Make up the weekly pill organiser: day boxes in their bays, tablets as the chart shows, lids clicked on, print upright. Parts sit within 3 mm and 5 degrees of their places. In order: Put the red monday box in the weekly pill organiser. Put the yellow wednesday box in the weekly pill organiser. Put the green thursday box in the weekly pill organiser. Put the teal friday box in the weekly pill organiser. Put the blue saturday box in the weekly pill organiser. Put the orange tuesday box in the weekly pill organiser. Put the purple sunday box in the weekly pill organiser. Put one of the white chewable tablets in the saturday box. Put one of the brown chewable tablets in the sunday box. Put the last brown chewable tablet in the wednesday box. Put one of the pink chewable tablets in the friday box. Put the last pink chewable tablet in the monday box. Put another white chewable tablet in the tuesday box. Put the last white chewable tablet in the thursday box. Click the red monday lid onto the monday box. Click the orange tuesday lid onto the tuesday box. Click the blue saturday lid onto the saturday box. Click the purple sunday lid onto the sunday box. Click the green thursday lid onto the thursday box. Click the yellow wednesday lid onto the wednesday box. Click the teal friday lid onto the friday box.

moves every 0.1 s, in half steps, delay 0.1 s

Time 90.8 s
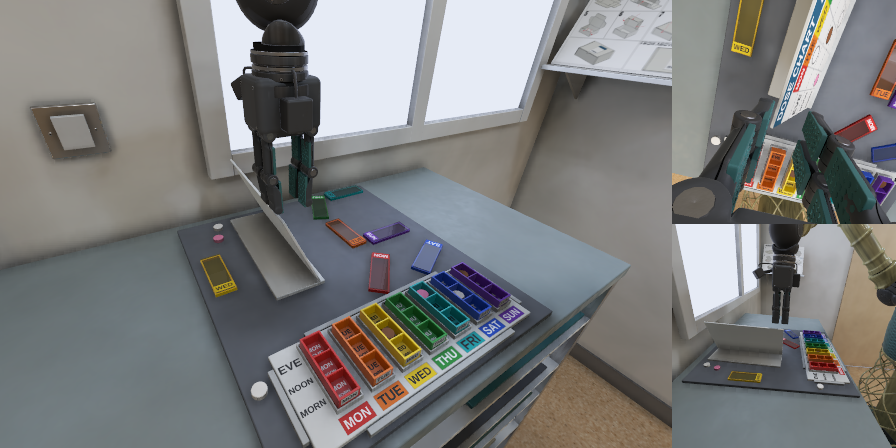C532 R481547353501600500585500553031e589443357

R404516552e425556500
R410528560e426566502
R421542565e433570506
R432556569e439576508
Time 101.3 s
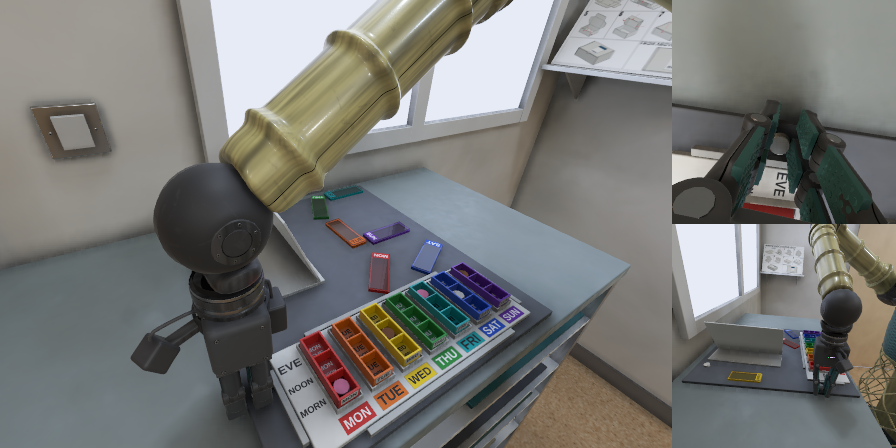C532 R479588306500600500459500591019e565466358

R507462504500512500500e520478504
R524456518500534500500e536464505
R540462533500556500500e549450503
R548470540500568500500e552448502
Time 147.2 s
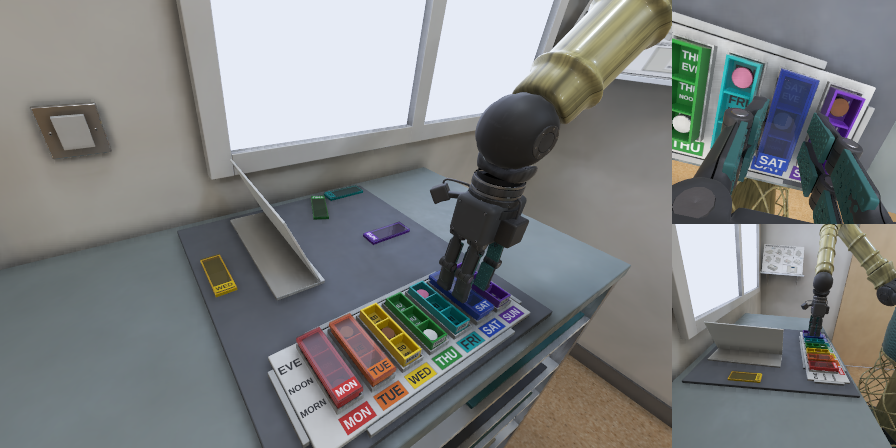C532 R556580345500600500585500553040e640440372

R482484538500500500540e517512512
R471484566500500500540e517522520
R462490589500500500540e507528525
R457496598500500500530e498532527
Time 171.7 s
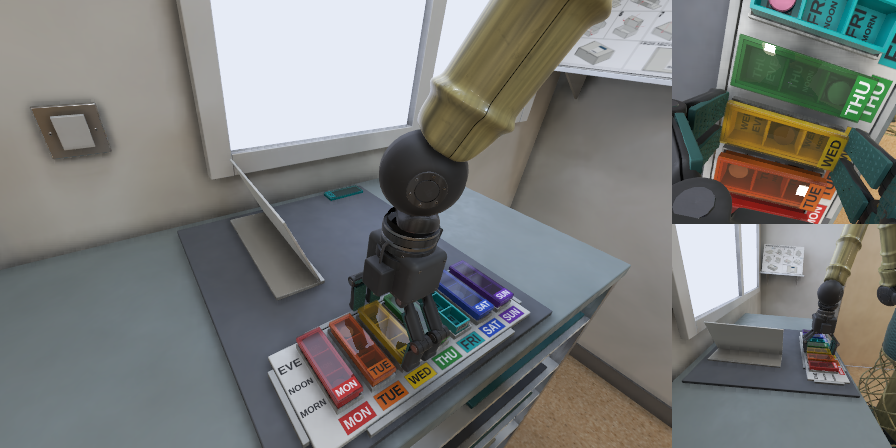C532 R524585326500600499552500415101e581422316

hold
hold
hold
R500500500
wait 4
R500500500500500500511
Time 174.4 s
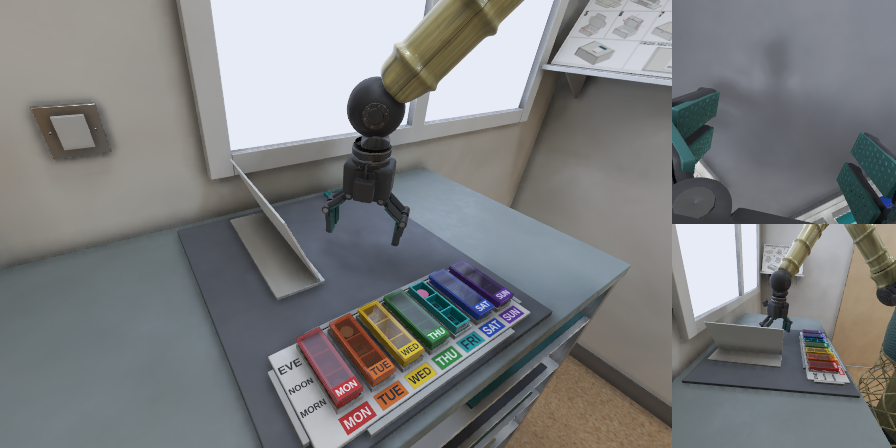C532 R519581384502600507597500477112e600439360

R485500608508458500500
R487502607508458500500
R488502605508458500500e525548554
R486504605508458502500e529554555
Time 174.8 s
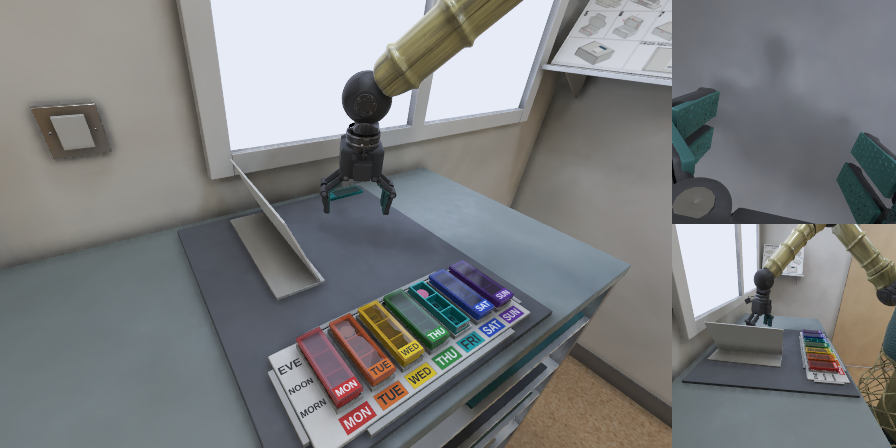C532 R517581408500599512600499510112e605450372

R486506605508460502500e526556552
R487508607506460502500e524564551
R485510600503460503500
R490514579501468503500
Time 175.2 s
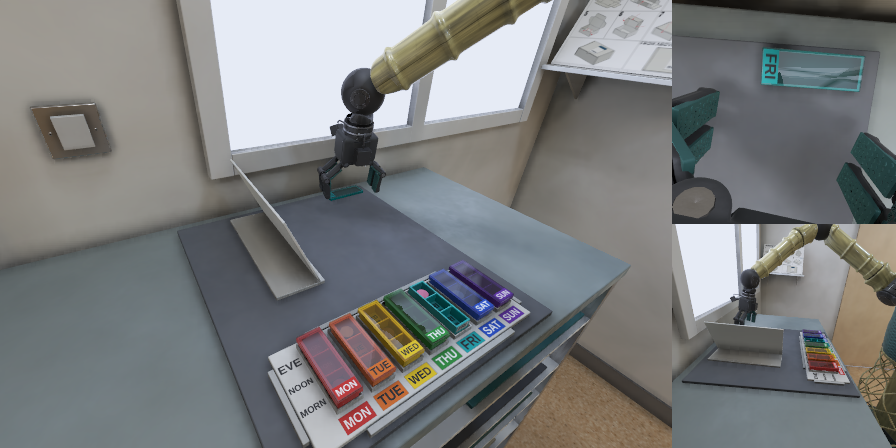C532 R514583432495599514592499540112e611464384

R492514552502480501500
R493508523502490501500
hold
hold
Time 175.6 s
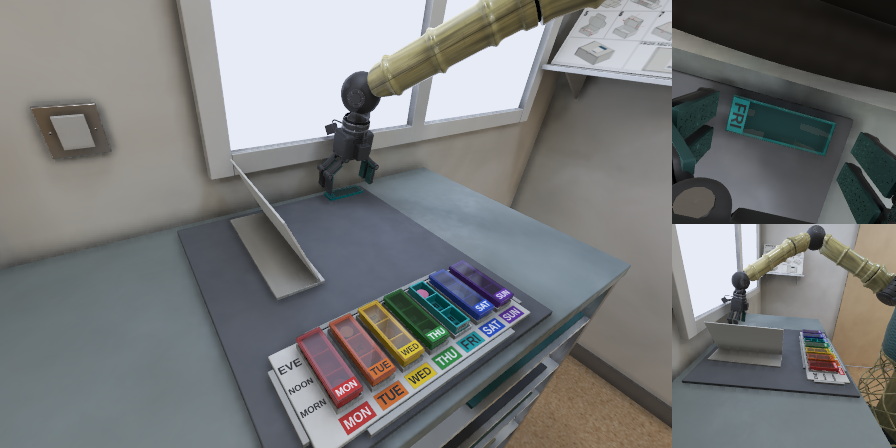C532 R513586442492599513586500552112e611470387

hold
hold
hold
R499498497
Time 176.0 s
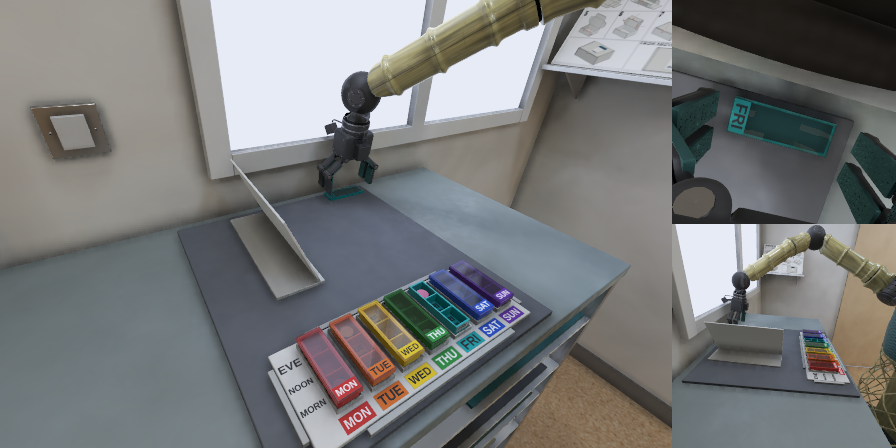C532 R513586442492599514586500552112e611469387

hold
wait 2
R499510497
R499522497500498500500
R499524497
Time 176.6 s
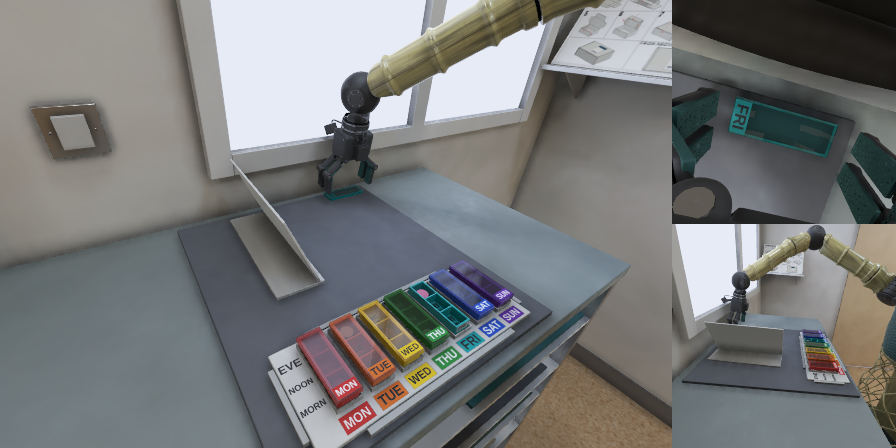C532 R513587441492599514586500552112e610470387

R501520498
R501510498
hold
hold
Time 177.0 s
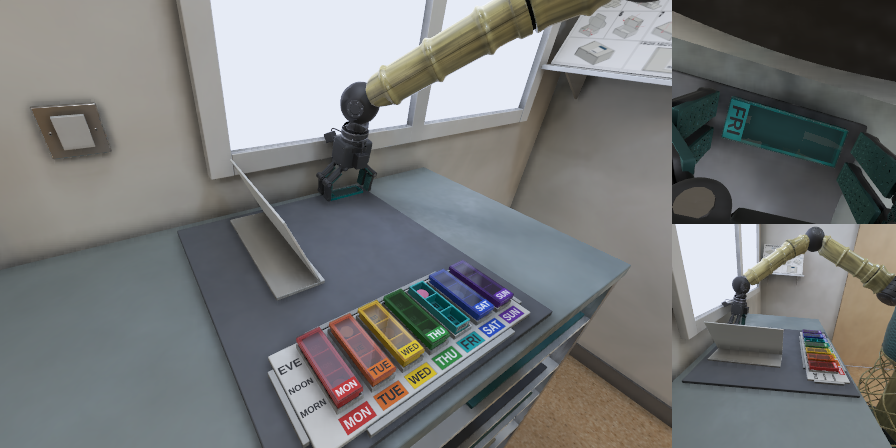C532 R513591441492599513585500552112e609471387

hold
hold
R502500501
hold
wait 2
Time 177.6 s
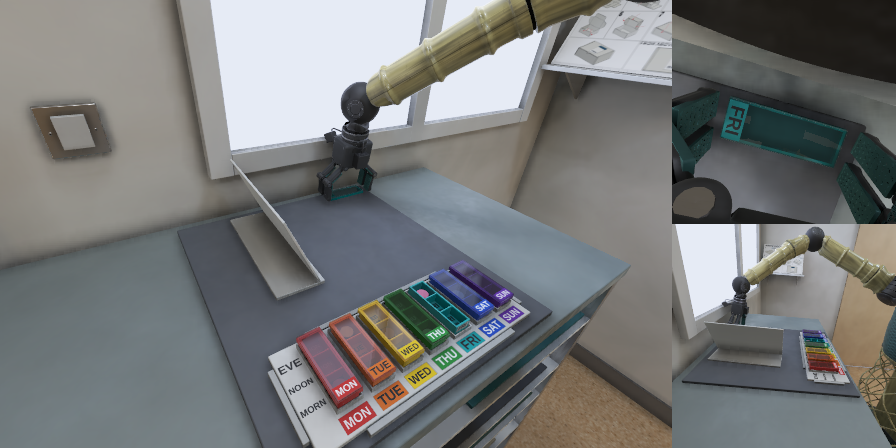C532 R513591441492599513585500552112e609472387

R499498497500500500481
hold
hold
R500500500
hold
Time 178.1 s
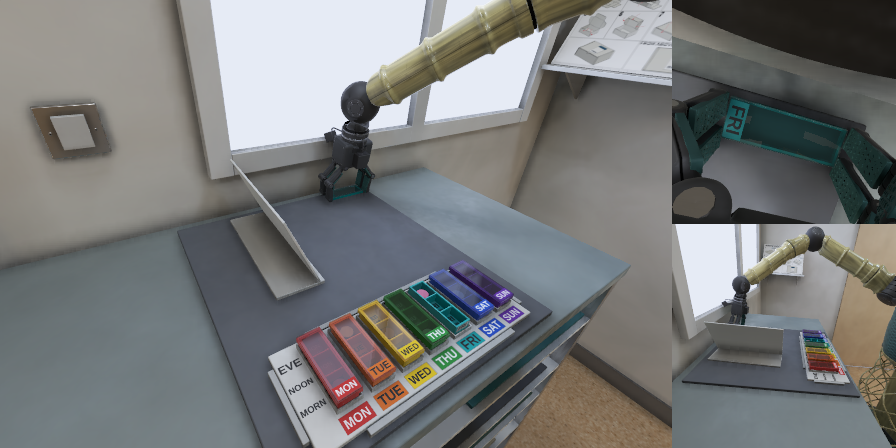C532 R513591441492599513585500552101e609471387

hold
R500500500500500500490
hold
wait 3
R502482492500498500500
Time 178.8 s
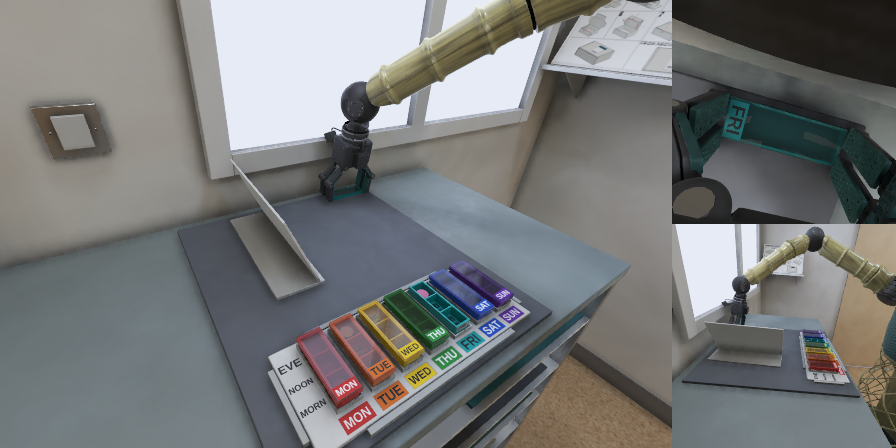C532 R513591441492599513585500552101e609472387

R507466479500492500500
R516462448500478500500e543468497
R525466420500466500500e558464497
R531474407500460500500e561464494
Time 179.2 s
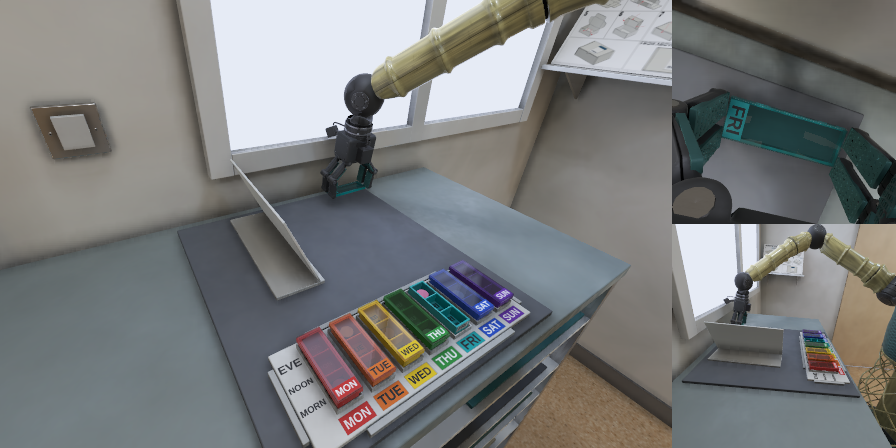C532 R516585434490599513579500562101e618465386

R533482401498456499500e559468493
R534488399499454497500e556476496
R533490401499456497500e551482497
R533492401498456499500e549486498
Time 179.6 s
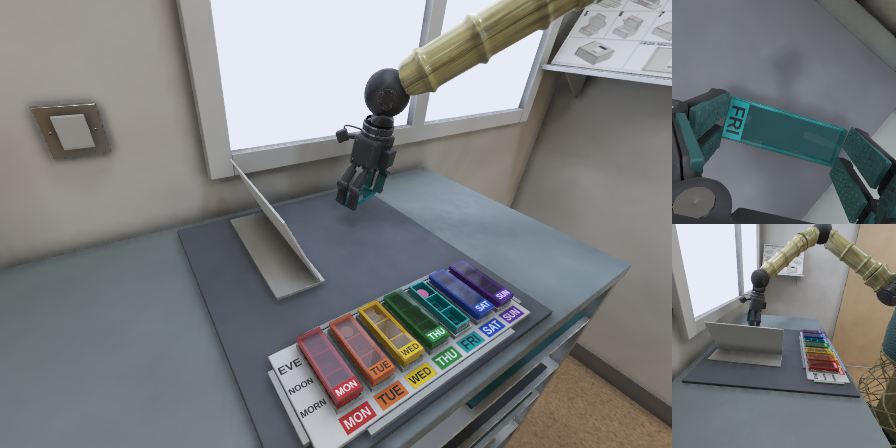C532 R522581412487599509554499584101e629458384

R533492401498456499500e546490500
R534494399498456499500e542492499
R532496399498456499500e538494499
R532496399498456499500e534496500
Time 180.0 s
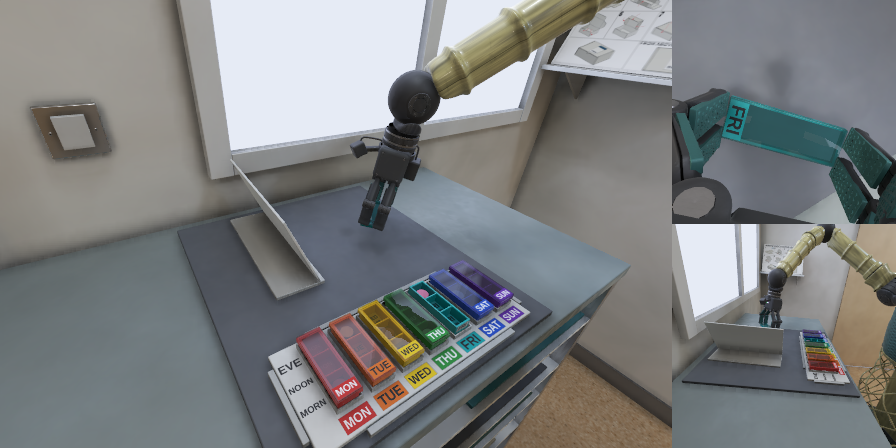C532 R529580391484599504524500597101e639455384

R534498399499456497500e529498501
R534500399501454498500e525500500
R533500401498454499500e521500500
R531500401498456499500e514500502
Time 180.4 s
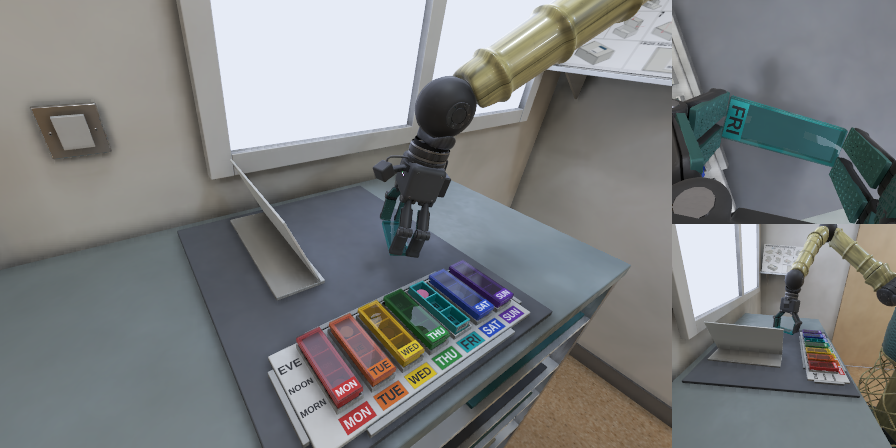C532 R536579372484599500494499600101e643455383

R532502399498456499500e508502502
R533506401498456499500e502502501
R531508407498458499500e496502501
R524512430498468499500e489504501
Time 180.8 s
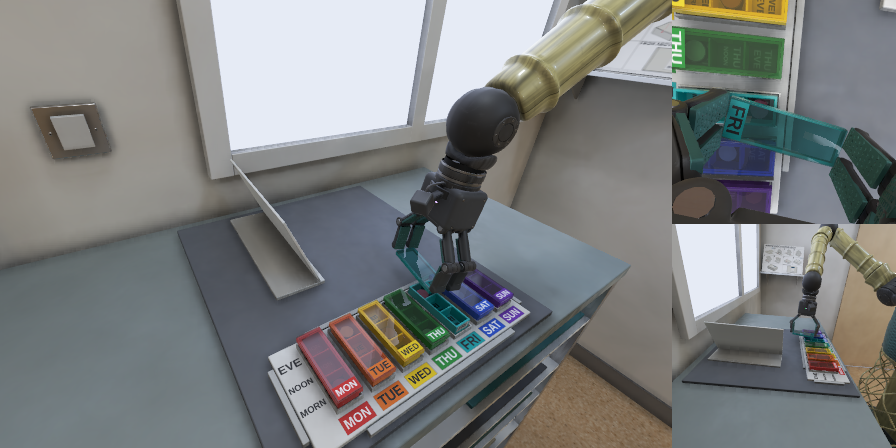C532 R543580348485599494458499591101e644454383

R514516456498480499500e486506504
R506512481e491506503
R502506494e494504500
R500500500500500500500e500502500
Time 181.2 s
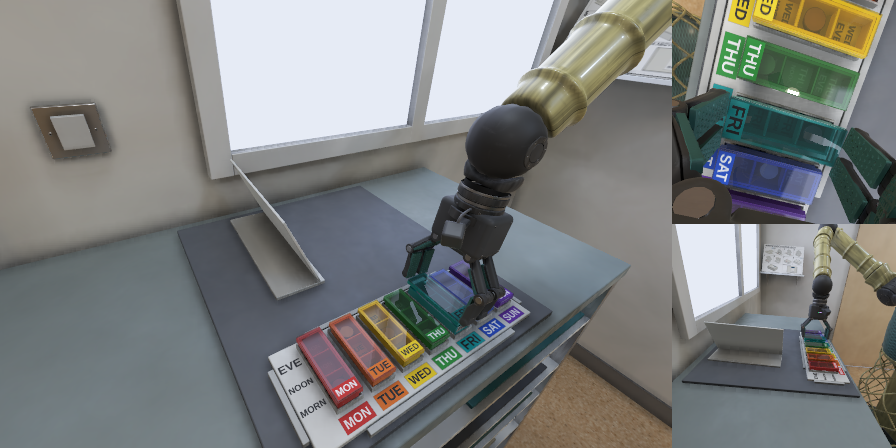C532 R546582340487599491447500585101e642454383

Re500502500
hold
hold
hold
R499502497
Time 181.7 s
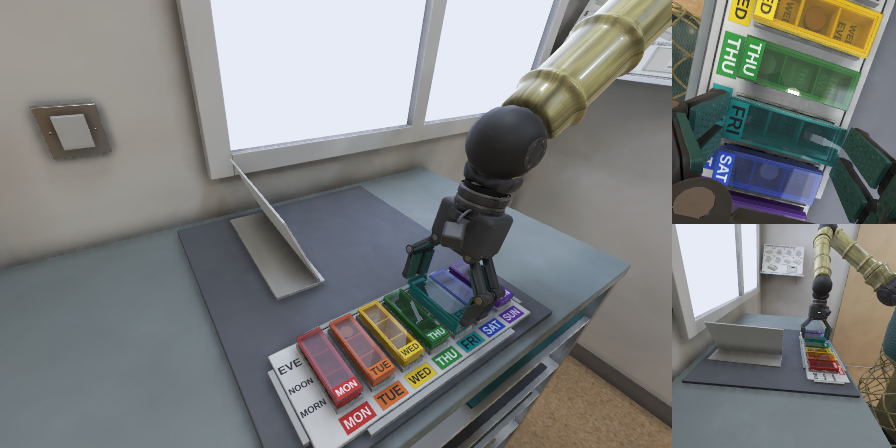C532 R546582340487599491447500585101e642455383

R499506496
R499508497
R500510500
R500510500
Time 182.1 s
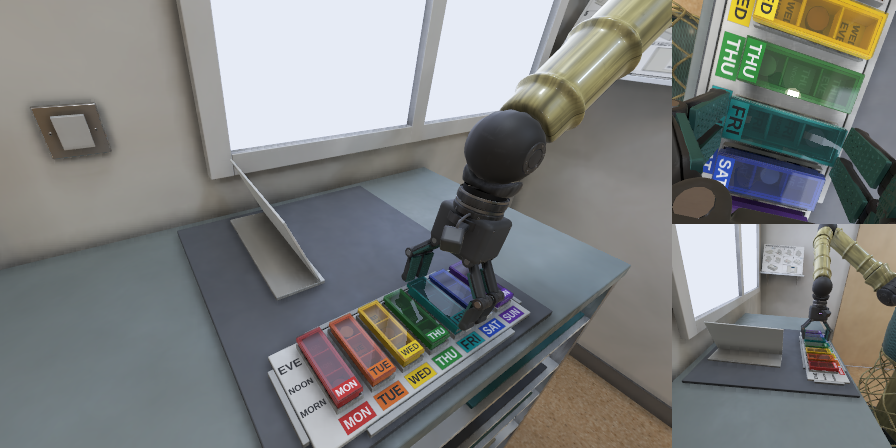C532 R546584339487599491447500585101e641455383

R498512499
R499512497
R501516498
R500520500
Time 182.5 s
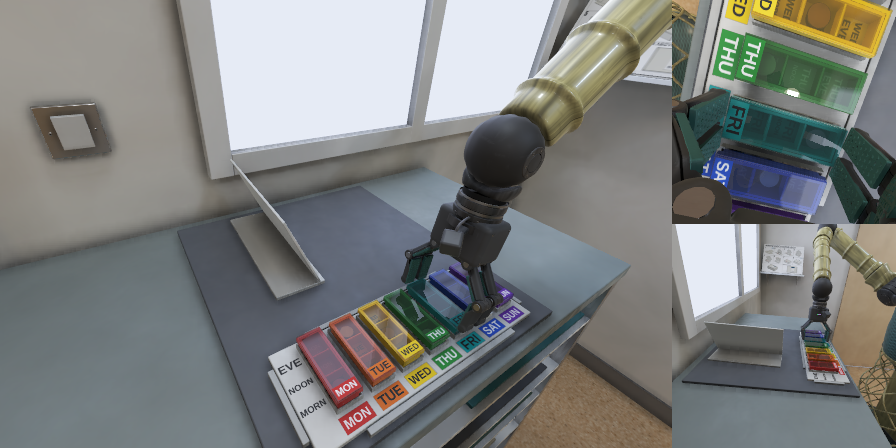C532 R546585339487599491447500585101e640455383

R500522500
R498500499
hold
hold
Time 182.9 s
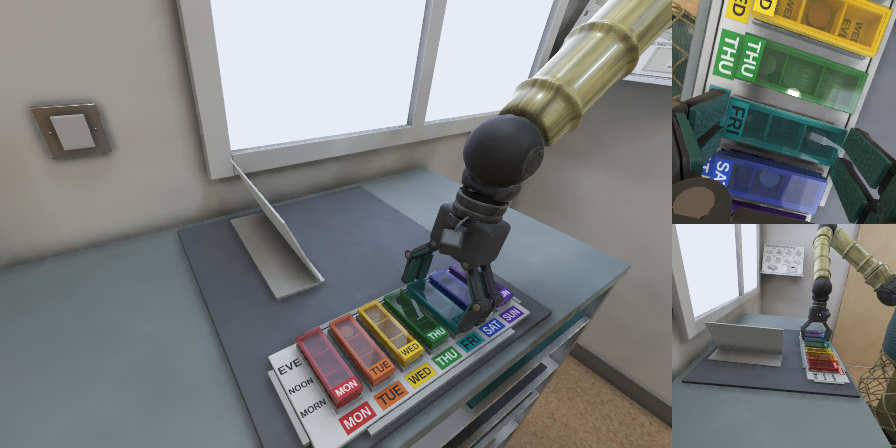C532 R546585339487599491447501585101e640455383

hold
hold
hold
R498502499500500500511
hold
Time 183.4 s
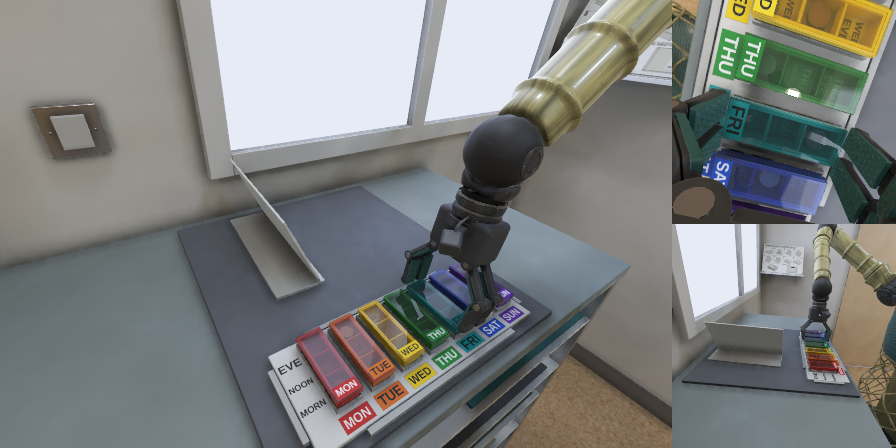C532 R546585339487599491447500585102e640455383

hold
R501498498
hold
hold
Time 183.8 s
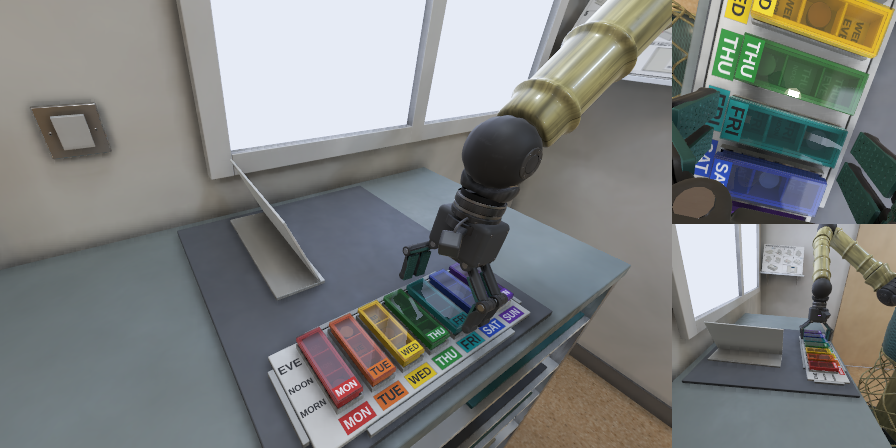C532 R546585339487599491447500585112e640454383

hold
R500482500
R502460501
R508434502e551486491
R517418505e569486488
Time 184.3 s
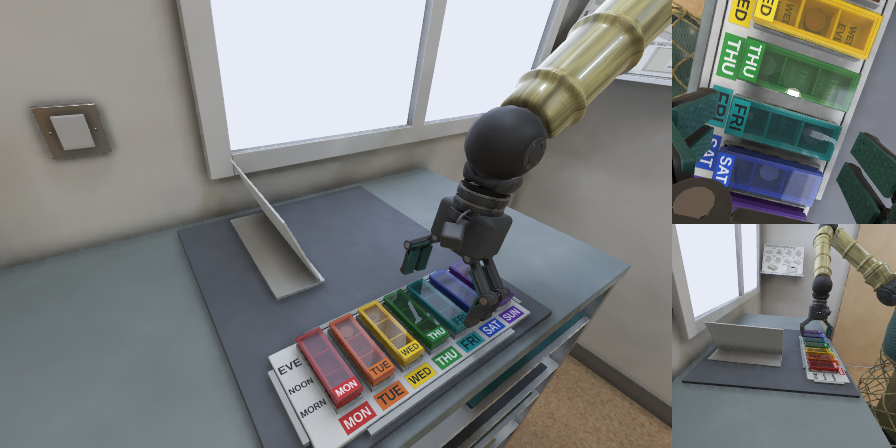C532 R546581340487599491447500585112e643453382

R531414514504500495500e576482484
R543418522507500490500e574480479
R557434526509500484500e564480476
R566450531512500481500e558482476
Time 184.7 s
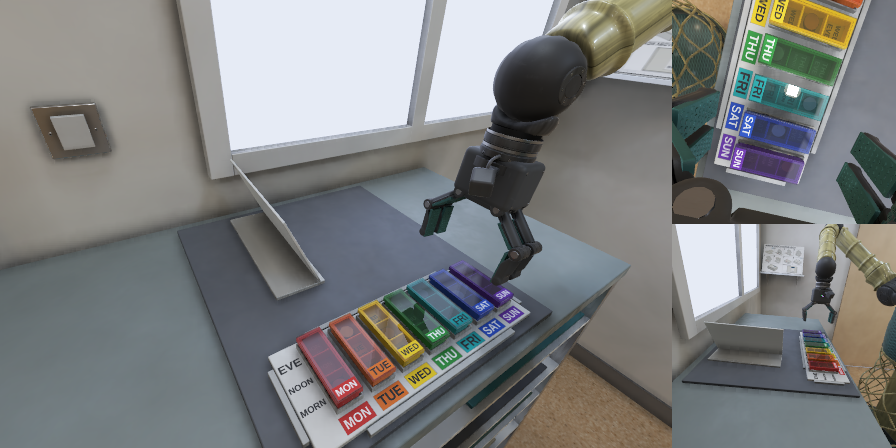C532 R554561343491599495447500585112e663449377

R558470529509500486500
R543488522505500491500
R524498512
hold
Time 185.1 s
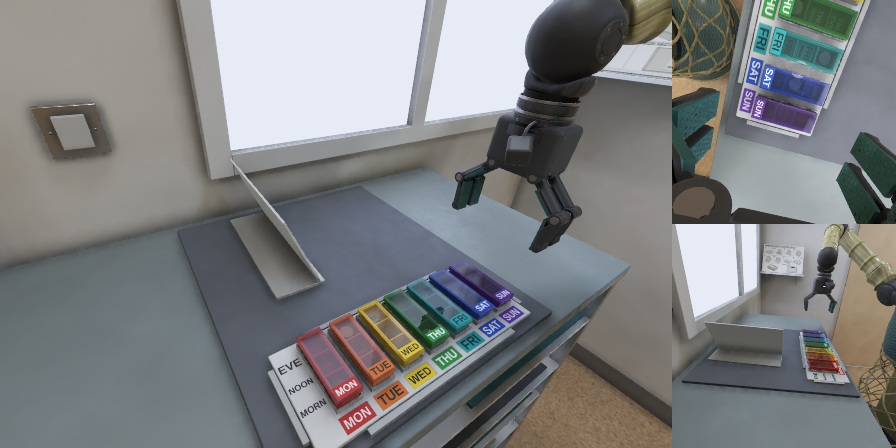C532 R565556348499600500447500585112e672448375

hold
hold
hold
R500500500
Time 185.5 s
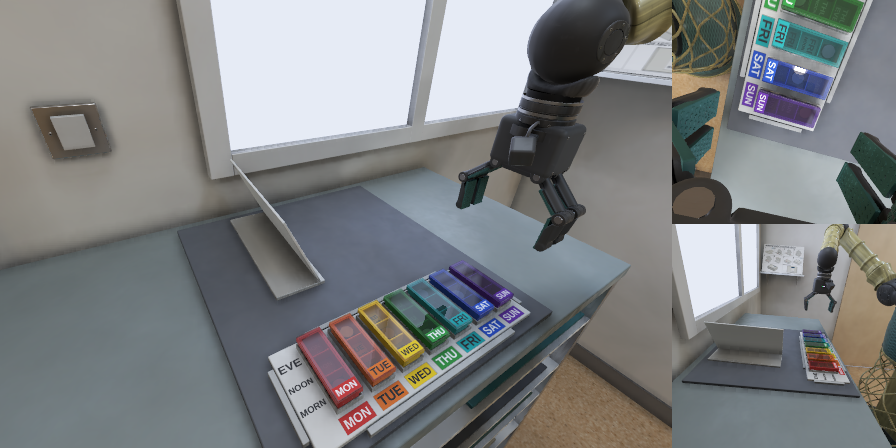C532 R566556348500600500447500585112e671448375

R500500500
hold
hold
hold
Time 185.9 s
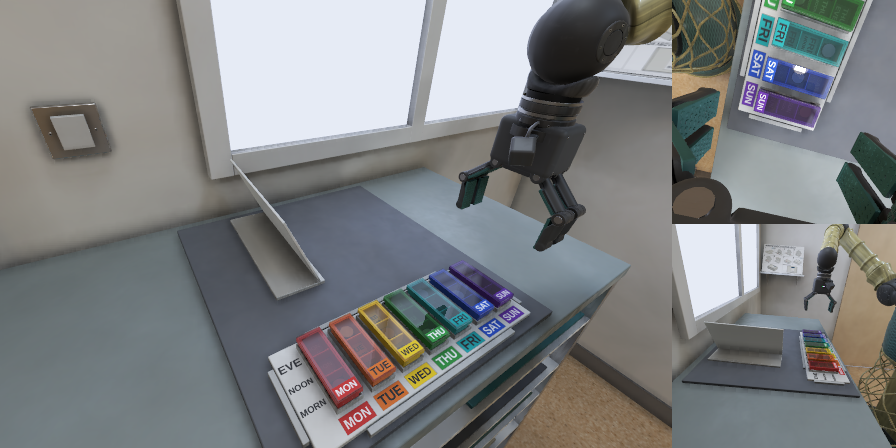C532 R566556349500600500447500585112e671448375

hold
hold
hold
hold
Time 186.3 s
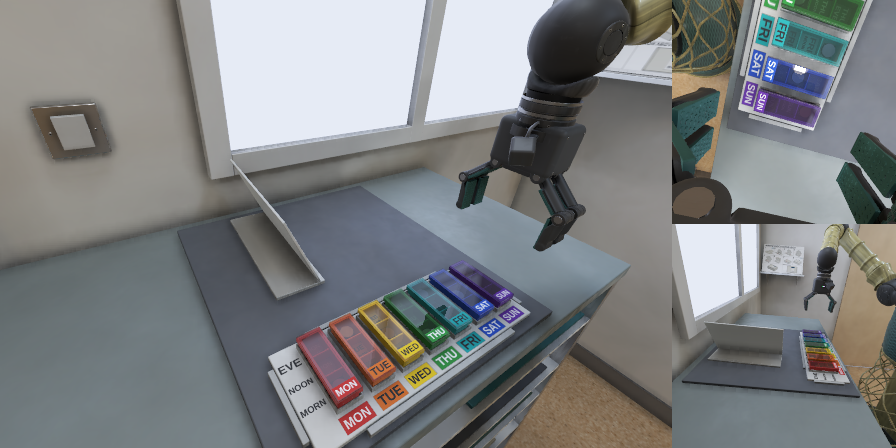C532 R566556349500600500447500585112e671448375

done
